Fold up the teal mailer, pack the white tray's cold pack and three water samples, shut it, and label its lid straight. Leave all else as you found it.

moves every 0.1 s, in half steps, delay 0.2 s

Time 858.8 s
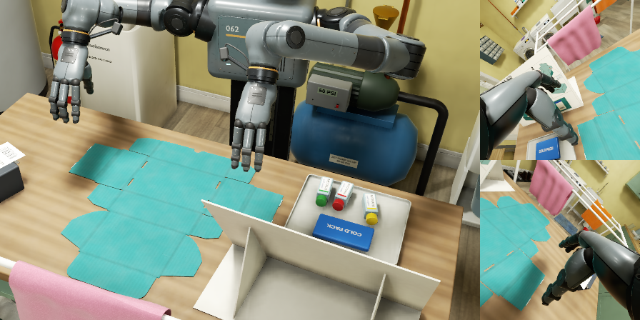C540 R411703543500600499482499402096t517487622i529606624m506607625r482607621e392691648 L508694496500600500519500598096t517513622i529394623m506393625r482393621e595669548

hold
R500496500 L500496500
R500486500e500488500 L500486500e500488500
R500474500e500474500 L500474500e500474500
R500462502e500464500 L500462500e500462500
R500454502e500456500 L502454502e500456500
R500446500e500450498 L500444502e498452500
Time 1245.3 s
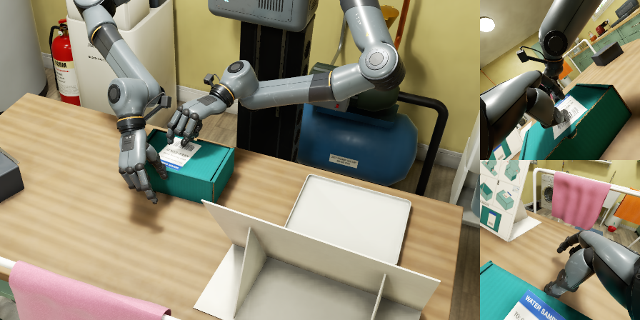C540 R458732504542590487477496403050t518500624i527589625m506544575r487540567e409675617 L469725539462583460556556561010t517470622i526431625m506456575r487460567e586678552

Rt499495498 Lt498512502
R502502502t499494498 Lt498513502
R490480498502506500500t499493498 L505500497500510498500t498514502
R472448496504512499500t499492498 L509484497500524498500t498515502e532458493
R459446518504514499500t499498500 L519482497500532498500t498514502
R455470554502512498500t500507503 L529488495502534498500
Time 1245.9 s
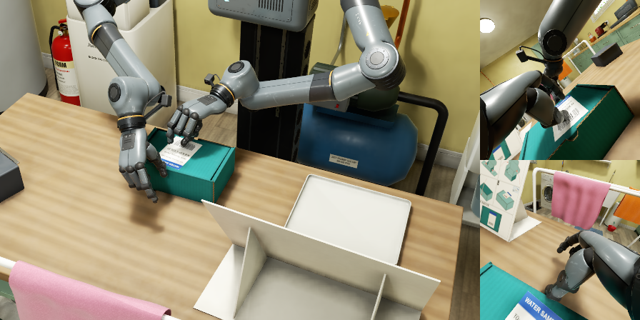C540 R457730504542590487475497403053t517497621i527589625m506544575r487540567e409674618 L469725539461583460558556559013t517472623i526431625m506456575r487460567e587677552

R453492578504512499500t500510503e458484572 L537494494502536498500t501496499
R455494582504512499500e462478573 L538496492502536498500t502493499
R455498582504512499500e465474578 L530502493503526496500t502492499
R455498582504512499500 L515502496
R461504579504512499500
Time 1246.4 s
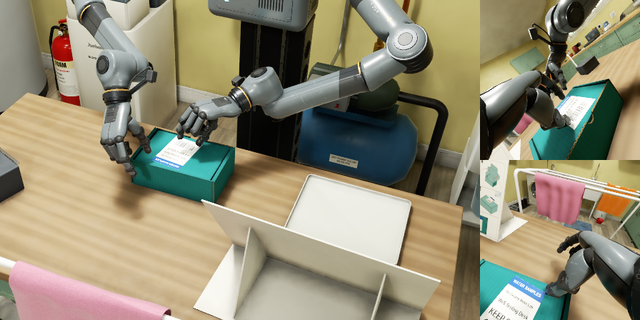C540 R445722518541590484463501407048t517502623i527589625m506544575r487540567e399668632 L476722538452584475575554539021t516481624i526431625m506456575r487460567e602666554

R470512576504508499500
R483524566502504498500
R500536553502502500500
R510540538 L500506500
R514534527 L500514500
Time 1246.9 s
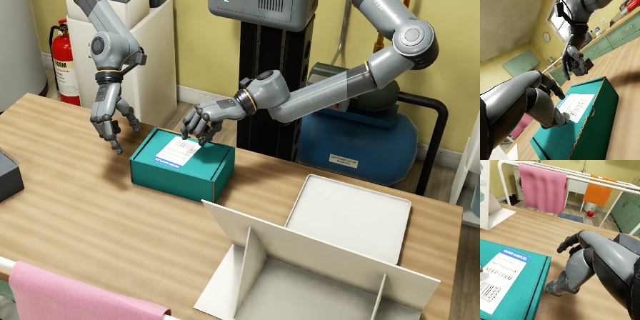C540 R436724539540590483455503411047t517503623i527589625m506544575r487540567e394663651 L478722538452585478577553535017t517477624i526431625m506456575r487460567e604664554

R518526513 L500518500
R520518501 L500516500
R515510496 L500514500
hold
hold
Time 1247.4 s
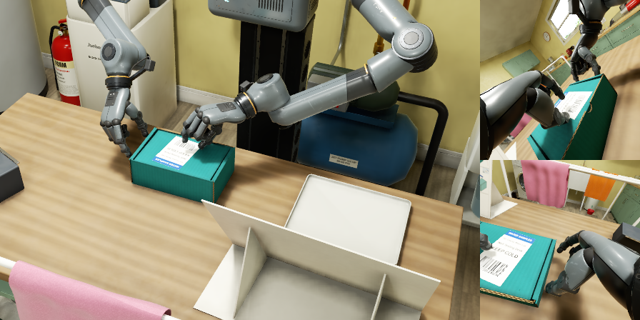C540 R441732545540590483455504411047t517503623i527589625m506544575r487540567e395667655 L478725538452585478577553536015t517475623i526431625m506456575r487460567e604667555

Lt500504501
Lt500505501
Lt500506501
R496502497
Lt500507501
Lt500508501
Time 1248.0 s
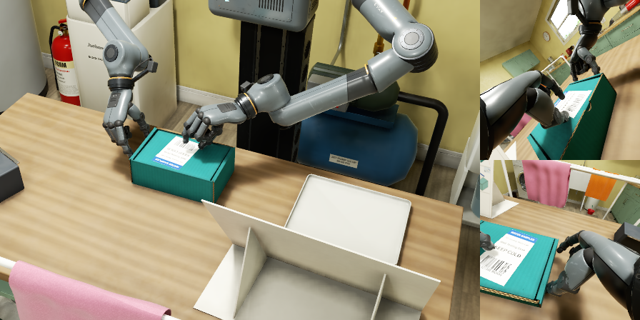C540 R442733545540590483455504411047t517503623i527589625m506544575r487540567e395668654 L479725538452585478577553536013t517473623i526431625m506456575r487460567e604667555

hold
Lt500509501
R500502500
R502502502 L496512501t500509502
R503500507 L494514501t500509502
R505500507 L493516503t500509502
R503502505 L491518503t501510502
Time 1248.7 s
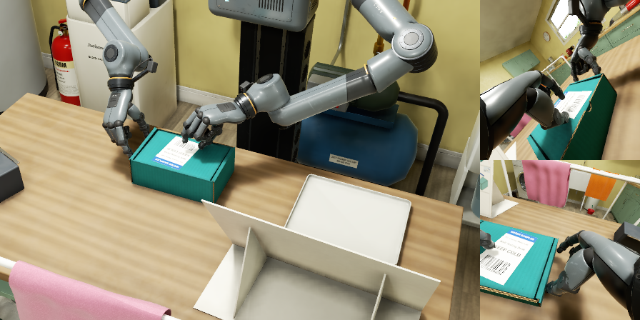C540 R442733545540590483455504411047t517503623i527589625m506544575r487540567e395668655 L478725538452585478577553536015t516475623i526431625m506456575r487460567e603667555

R502502500 L488518502
L488518502
R501502496 L487520504t503510501
R501502496t502499500 L485520504t505509501
R503504496 L485522504
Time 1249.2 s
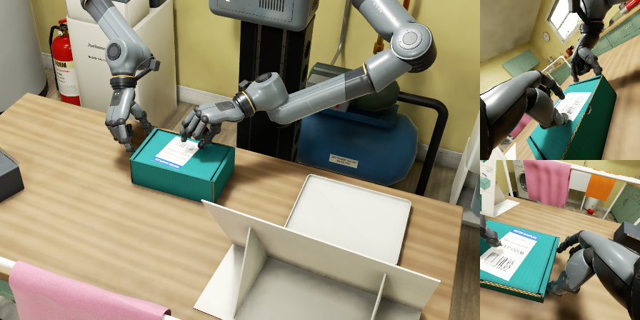C540 R443733546540590483455504411046t516504623i527589625m506544575r487540567e395668655 L477724539452585477577553535017t514476624i526431625m506456575r487460567e602667554

L483522505t507507501
L483524507t508506502
R503504494t503499501 L483524507t510505502
R505504495 Lt512503502
Rt504498500i500500499 L487526506t513502502
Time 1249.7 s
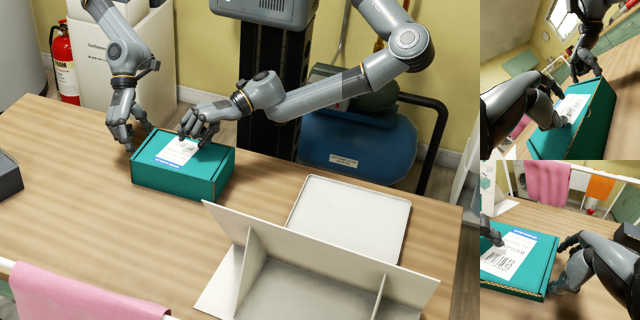C540 R443733546540590484455504411046t515504623i527589625m506544575r487540567e395668655 L476724539453585477578552535021t511480623i526431625m506456575r487460567e601666553

Lt514501501
Rt505498500 Lt515500501
Lt516500501
R505502495t506498500 L485524506t517499501
L483522507t517499501
Ri500500501 L482520509t517498501
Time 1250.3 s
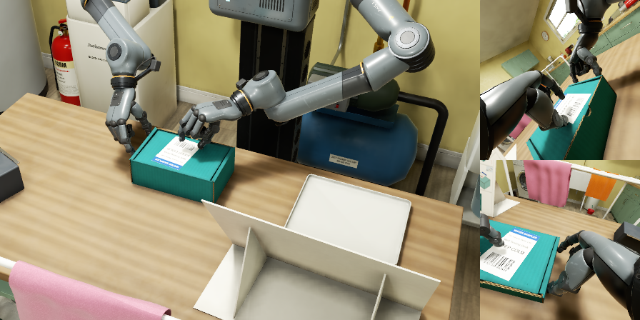C540 R443733546539590484455504411046t515504624i527589624m506544575r487540567e395668655 L476724539454586477578552535020t512480623i526431625m506456575r487460567e601666553

R507502495t507498500 L482518511t516497501
L482518511t516496501
R509502495t508499500 L482516511t516495500
Rt508499501 L482516511t516494500
R511502494 L482516513t516493499e489524502
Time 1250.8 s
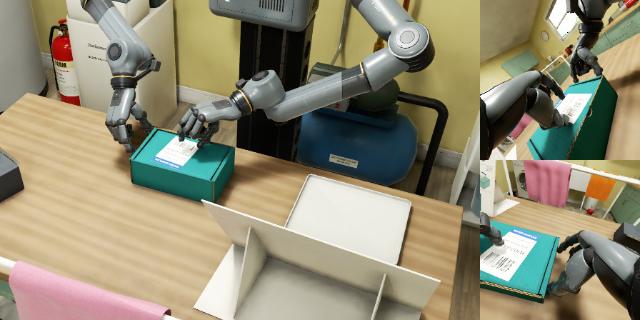C540 R443733546539591484455503411047t515503623i527588625m506544575r487540567e395668655 L476724538454586477578552535021t514480624i526431625m506456575r487460567e600665553

Rt509499501 Lt516492499e489524502
L482516513503500507500t516491499
Ri500502500 Lt516489499
Rt510500500 Lt516488498
R511504496 L484516512t516487498
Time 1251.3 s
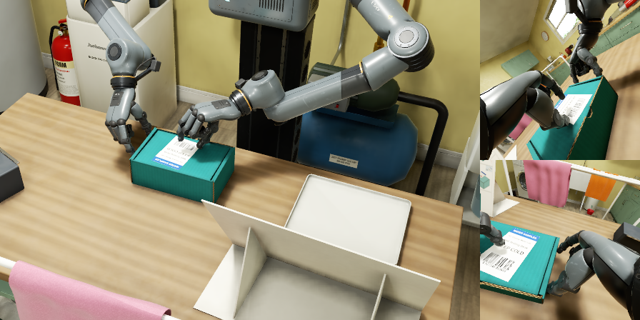C540 R443733546539591484455504411047t515503624i527588625m506544575r487540567e395668655 L476723538454586476578552535022t514482624i526431625m506456575r487460567e600665553

R509504495 L484514512t516486498
Rt511500500i500502499 L486510510t516486498
R507502497 L487508508t516486498
Rt511501500 L489506508t515485497
R509502497t512501500 L489504508
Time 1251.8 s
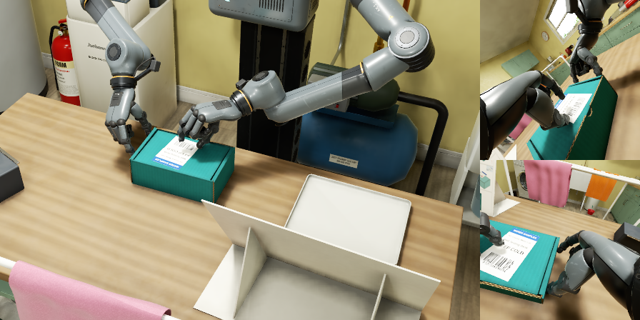C540 R443733546539591484455504411047t515502623i527589625m506544575r487540567e395668655 L476724538454585477578552535020t516480624i526431625m506456575r487460567e601665553

R509502497 L491502509t512486497
Rt512502501 L491498509
R506502499 L491496509t511486497
Rt512503501i500499501 L491494509t510486497
Rt512504501 L493494509t509486497
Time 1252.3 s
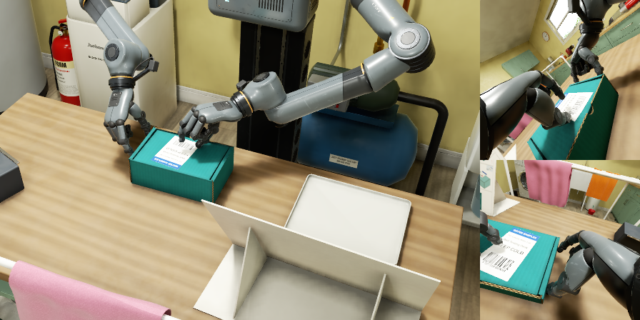C540 R442733546540591485456504410049t516502623i528590624m506544575r487540567e395668655 L476724538453585477578552535018t520478624i526431625m506456575r487460567e601666553

L491494509t508486497
Rt511504500 L491494509t507487497
L491496507t506488498
L491498507t505489498
L491500505t505490498
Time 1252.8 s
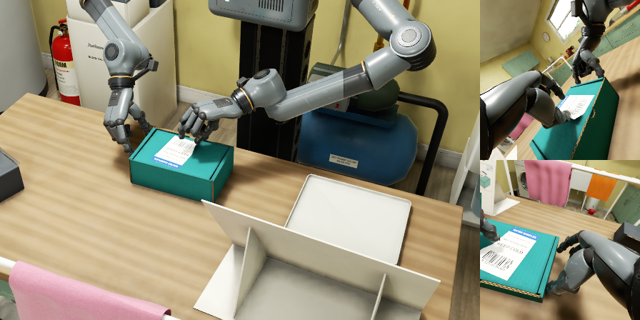C540 R442733546540591484456504410047t517503623i527589625m506544575r487540567e395667656 L476722538453585477577553535015t521474623i526431625m506456575r487460567e602665553

Rt511504501 Lt504491498
Rt503502501 Lt496505501
Rt501500500 Lt493510502
R502498500t499499500 Lt493510502
Rt497499500
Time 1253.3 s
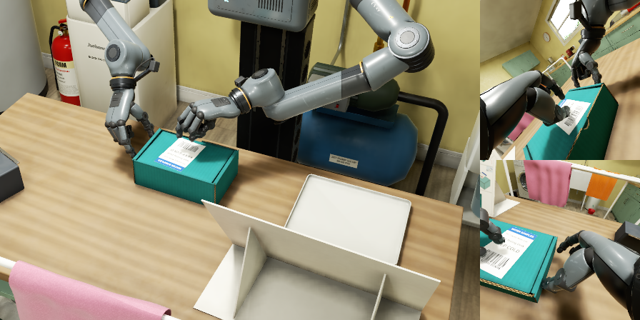C540 R443733546540590484455504411044t527506624i527589625m506544575r487540567e395668655 L475722539452585478577553536008t523468622i526431625m506456575r487460567e601665553

Rt496498500 L502498502t498503500
Rt492498500 L501498504
hold
hold
hold
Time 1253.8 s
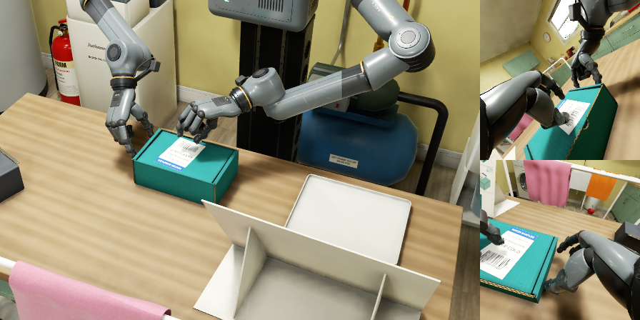C540 R443733546540590484455504411046t520504624i527589625m506544575r487540567e395669655 L475721540452585478577553536016t517476624i526431625m506456575r487460567e601665553

R492466485498496500500e493472491 L501500504507492507500e505510505
R487434466496492501500 L503500509514486516500
R500444439496490501500 L504500513515484519500
R515474417498490502500 L504500511515482519500
R521490406498492502500 L500502510515482519500e505534517
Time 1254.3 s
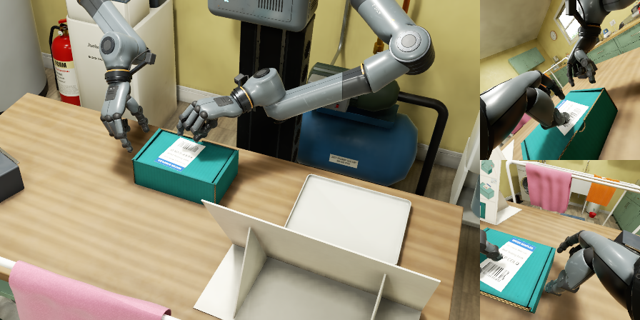C540 R441724541540590483458502409046t517504624i527589625m506544575r487540567e394664653 L475721541447582480570556544017t517476624i526431625m506456575r487460567e603668555

R523494404498492502500 L500504510515482519500e505534517
R529496407496492501500 L502502512515482519500e505534519
R535498410496492501500 L504502513513484518500e505532519
R544504416496492501500 L503502509508490511500
R549514423496492501500
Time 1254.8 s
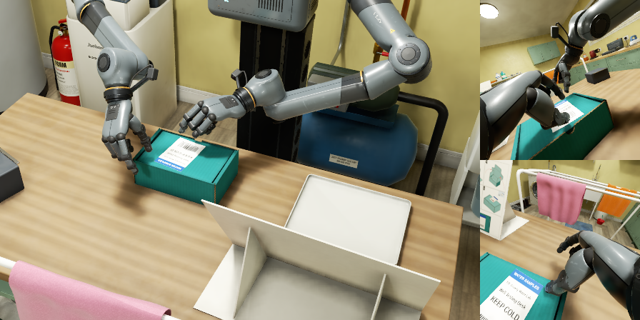C540 R448722516541590485466499406046t517504624i527589625m506544575r487540567e399668632 L476721544437575482551559563017t517476624i526431625m506456575r487460567e605677560

R541530444 L498504498
R529540470498498502500 L500510500
R517540493e518524491 L500510502
R511532508e506516503 L499510504
R510520516 L500510502
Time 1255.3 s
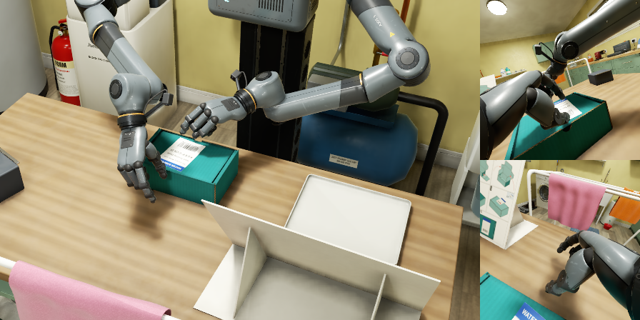C540 R459728501541590486472498404046t517504624i527589625m506544575r487540567e410674615 L476723544435573481547559566017t517476624i526431625m506456575r487460567e605680561

R507508517 L500510500
R504502511 L500506500
L500504500
hold
Lt499503500
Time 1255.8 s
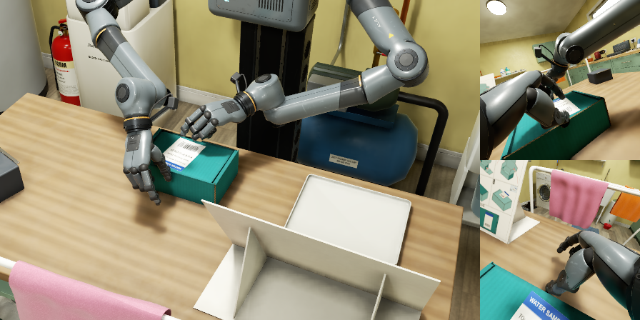C540 R460732504541590485471497404046t517504624i527589625m506544575r487540567e410677616 L476725545435573481547559566015t517474623i526431625m506456575r487460567e605682562

Lt499503501
Lt499504501
hold
R502498500 Lt499505501
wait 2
Lt498506500
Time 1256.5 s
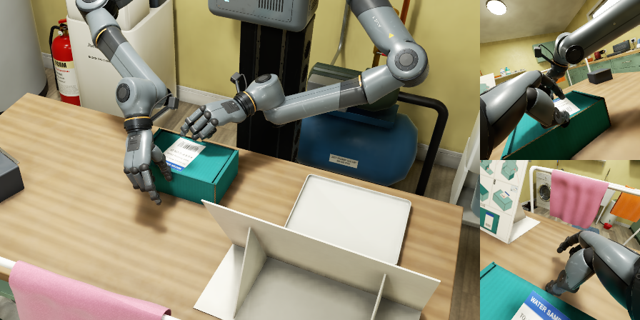C540 R461732504541590485471497404046t517504624i527589625m506544575r487540567e410677616 L476725545435573481547559566015t517475624i526431625m506456575r487460567e605682562

hold
L500504498
L501504496t498506501
L501504494t498506501
L501504492t498506501
R500502500 L501506492t498506501
L501508492
L499510492t497506500
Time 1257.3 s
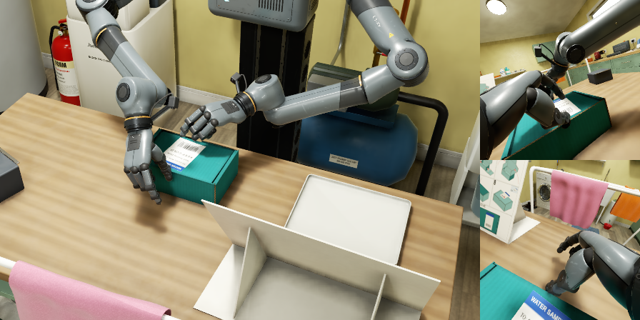C540 R461732504541590485471497404046t517504624i527589625m506544575r487540567e410677616 L476724544434573482547559566017t518476624i526431625m506456575r487460567e605682562

R500502500t499499499 L499512492t496505500
R500502500 L497514491t495505500
R500502500 L496512489
R500502502t500497500 L496512489t494506501
R500502502t500496500 L496512487498500500500
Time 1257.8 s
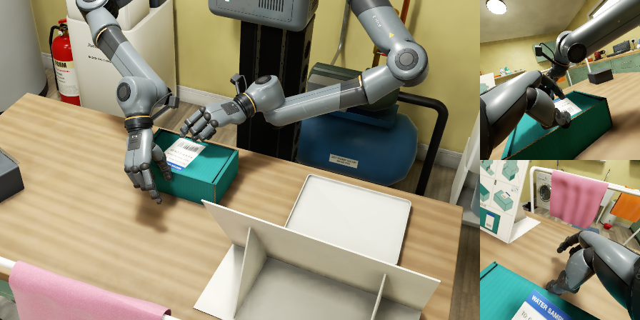C540 R461732504541590485471497404044t517506624i527589625m506544575r487540567e410677617 L476725543434573482547559566016t519476623i526431625m506456575r487460567e604682562

R502502502t500495500 L496512487t494506501
R502502502t500493499 L496512485
R502504502t500492499 L495514483t493505501
R501504504t500490499 L495514483
Rt500489499 L495516483t493503500
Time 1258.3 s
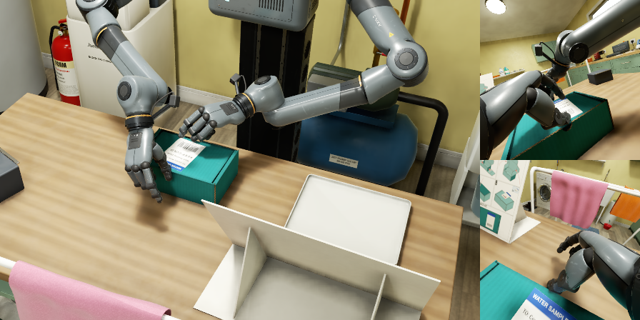C540 R461731505541590485471497404041t517509624i527589625m506544575r487540567e410677617 L475724543434573483548558566019t518478624i526431625m506456575r487460567e604682562

Rt500486499 Lt493502500
Rt500485499 Lt492501499
Rt500484498 Lt492500499
Rt500483498 Lt492499499
Rt500482497 Lt492498500
Rt500481497 L496514485
Rt500480497 Lt491497500
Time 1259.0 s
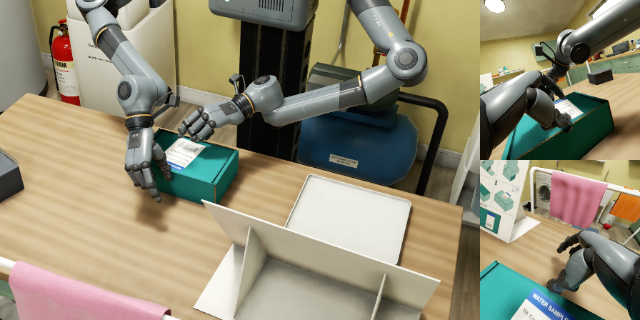C540 R461731505541590484471497404041t517509624i527589625m506544575r487540567e410677617 L475724542434574483548558566020t518480624i526431625m506456575r487460567e604681561

L496512485
Rt499480497 Lt491496499
Rt499480496 L499510484t492495498
Lt492494498
Rt499481495 L498510486
Rt499483496 L498510486t492492498
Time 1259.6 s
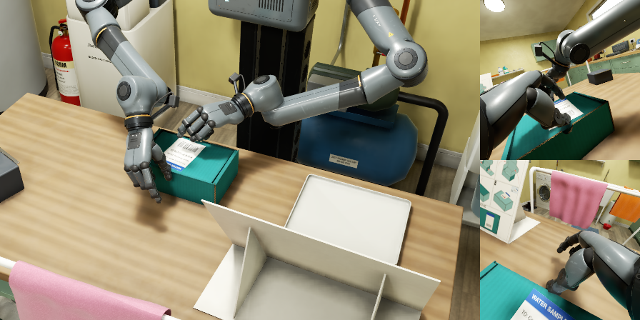C540 R461731505541590484471497404043t518507624i527589625m506544575r487540567e410677617 L474724542434574484548558566020t517480624i526431625m506456575r487460567e604681561

Rt499484496
Lt492491498
L500510486t493491498
R504506503 L502510488t493490498e496500499
Lt493490498
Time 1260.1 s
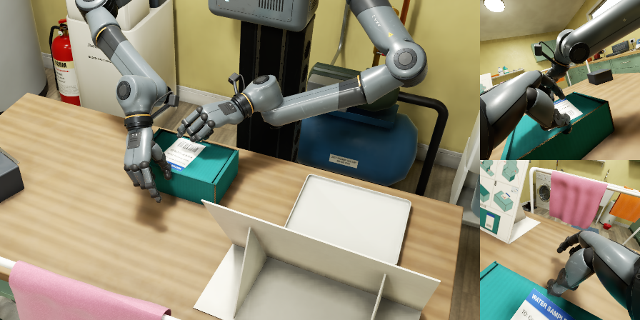C540 R461731505541590485471497404041t518509622i527589625m506544575r487540567e410677617 L474724542434574483548558566020t516480624i526431625m506456575r487460567e603681561

R502506502 L502508488t494490498
R502506502 L504508490
R502506500 L504506490
L504504490
L502500490
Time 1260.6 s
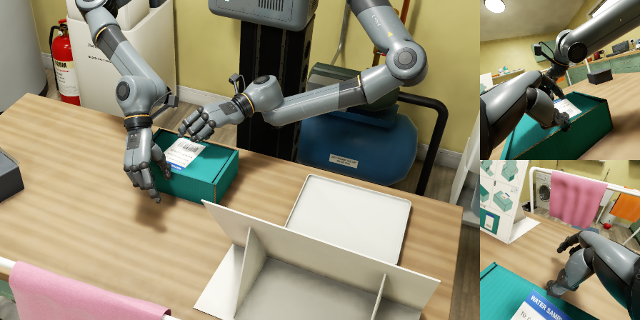C540 R460731504541590485471497404044t518506622i527589625m506544575r487540567e410677617 L475724543434574483548558566016t516476623i526431625m506456575r487460567e603681561

Rt498486498 L502496488
Rt498487498 L502494488t496493498
L502494488
Rt498488498 L500492490t498491498
L500490490t499490498
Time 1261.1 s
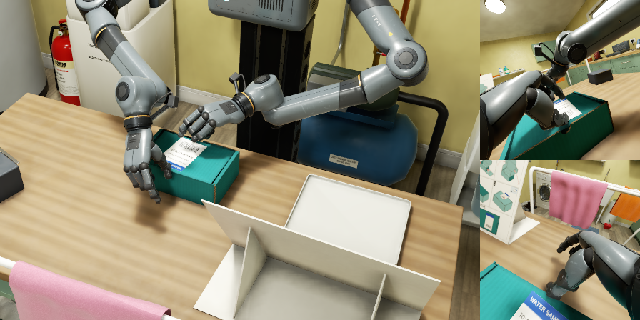C540 R460731504541590485471497404047t518503622i527589625m506544575r487540567e410676617 L475724543435574483548558566018t514478624i526431625m506456575r487460567e604681561

L500490490t500489498
Rt498489498 L500490490t500488498
L498490489t500487498
Lt501486498
Rt498489498 L497494491t501485498
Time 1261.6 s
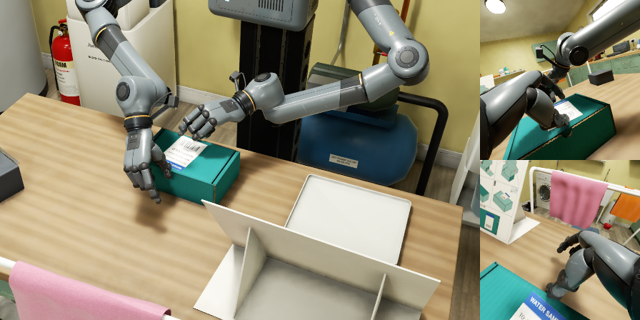C540 R461731504541590485471497404047t517503622i527589625m506544575r487540567e410676617 L475722542435574482548558566020t514480624i526431625m506456575r487460567e604680561

L497496491t501484497
Lt501484497
Lt502484497
L497500491t502483496
L497504493
L499508496t501483496
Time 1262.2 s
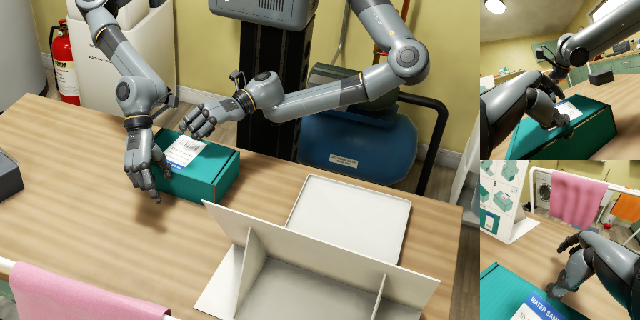C540 R461731504541590485471497404047t516503622i527589625m506544575r487540567e410676617 L475721542435574483548558566020t515479624i526431625m506456575r487460567e604679561

L499512496t501484496
Rt500488498 L497512493
L497512493
R498502500500502500500 L497512493t500487497
R493492495500504498500 L497512495t500488497
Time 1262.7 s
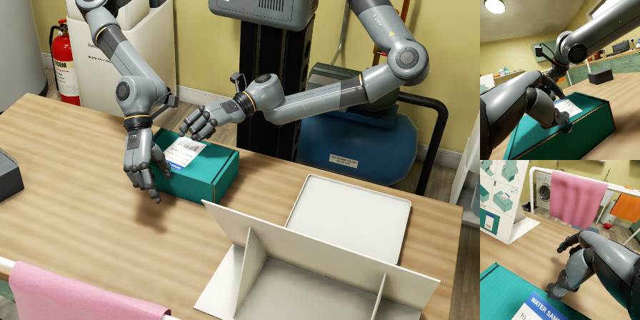C540 R460731504541590485471497404047t516503622i527589625m506544575r487540567e410676617 L476724543435574482548558566015t517475623i526431625m506456575r487460567e604681561

R484474499500506498500t500489498 L497508495t500490498
R471452516502510500500 Lt499493498
R469450542502512500500 L499502496t499496499
R481470570504514499500t500504502e461482557 Lt499500500
R492490588504514499500t501509504 Lt500503501e499496496
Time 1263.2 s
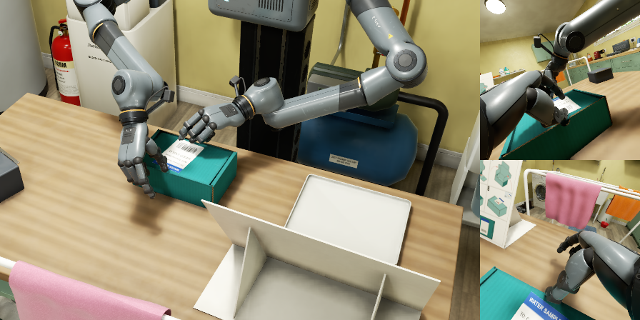C540 R457725504541590484467498406056t516494620i527589625m506544575r487540567e408674618 L475726542435574482548559566007t517467622i526431625m506456575r487460567e604682562

R499500593504514499500t501510503 Lt500505501
R501502593504512499500 Lt500506501
R501504593504512499500 Lt500508501
R503510583504512499500t500501500 Lt500509502
R502522565502510498500 Lt500510502
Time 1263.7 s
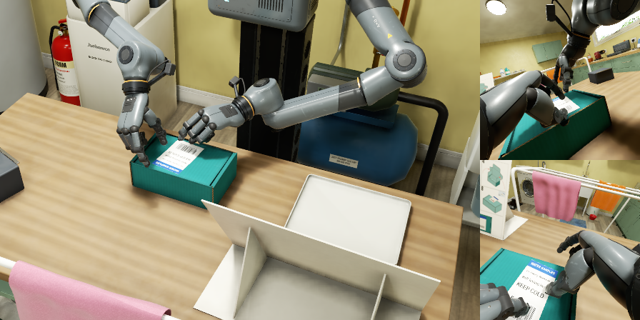C540 R454722527539590481455501411048t517502623i527589625m506544575r487540567e399672636 L475726542434573481547559565008t517468622i526431625m506456575r487460567e603682561

R502530541502504498500e496502528 Lt500511502
R501530516 Lt500511502
R500524502 Lt500512502
R500524500 Lt500513502
R500522502 Lt500513502
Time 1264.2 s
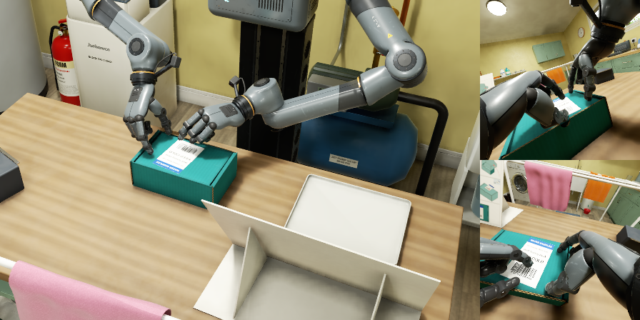C540 R455727541539590480449503414047t517503623i527589625m506544575r487540567e397673646 L475725542434573481547559565011t517471623i526431625m506456575r487460567e604682561

R500522502 Lt499514502
R500520500506502499500 Lt499513501
Lt498513501
Lt498513501
R498522500 L500508498t498514501
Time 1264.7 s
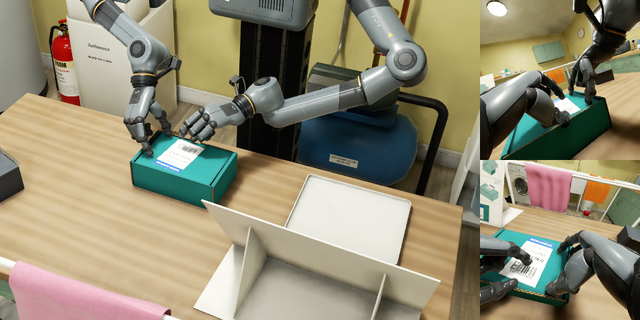C540 R455728541539590478449501414047t517503623i527589625m506544575r487540567e398674647 L475725542434573481547560565014t518474623i526431625m506456575r487460567e604682561

R498524498t499501501 L499508496t497514501
L499506494
R498528498 L499506492
Ri500500499 Lt497513501
R498528498t499502500 L499508492
L498508489
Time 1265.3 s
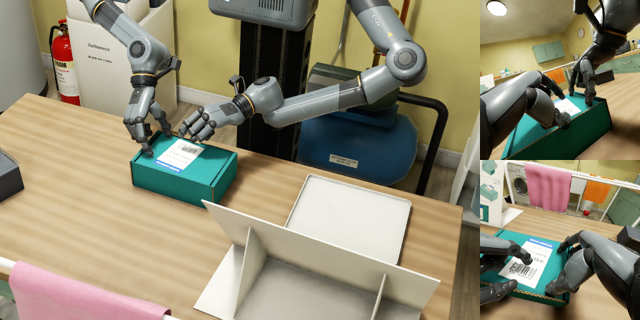C540 R455728541539589478449501414047t517502624i527588625m506544575r487540567e398674647 L475724542434573481547559565018t518478624i526431625m506456575r487460567e603682561

L498510489t496510500
Ri500501501 L498510488t496509500
Rt498503499 L498510488t496508500
L496512487t495506500
Rt498503500 L496512485
